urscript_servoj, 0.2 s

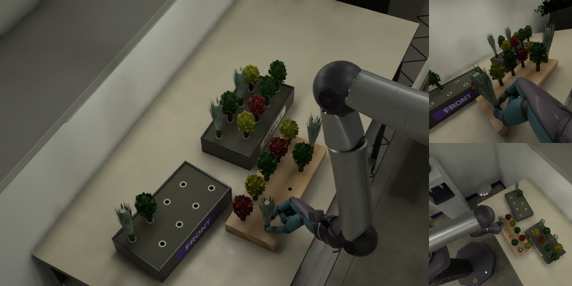R joints 10 93 14 108 12 -84 55, 507 13 59, 72 35 -60, 44 -90 0, 1, tips 15 34 124, 16 58 126, 6 44 66, -10 41 58, -21 39 54. Torso joints 891. Base. Camera 282 682 1257, 29 -55 -78, -91 -40 -6
servoj([0.1750, 1.6164, 0.2405, 1.8795, 0.2160, -1.4628, 0.9583])
rq_move(251)
set_thumb([0.015, 0.034, 0.124])
set_index([0.016, 0.058, 0.126])
set_middle([0.006, 0.044, 0.066])
set_ring([-0.010, 0.041, 0.058])
set_little([-0.021, 0.039, 0.054])
set_torso([0.891])
set_base([0.000, 0.000, 0.0000])

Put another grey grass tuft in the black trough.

rq_move(255)
set_thumb([0.015, 0.042, 0.122])
set_index([0.018, 0.048, 0.123])
set_middle([0.006, 0.044, 0.065])
set_little([-0.021, 0.040, 0.054])
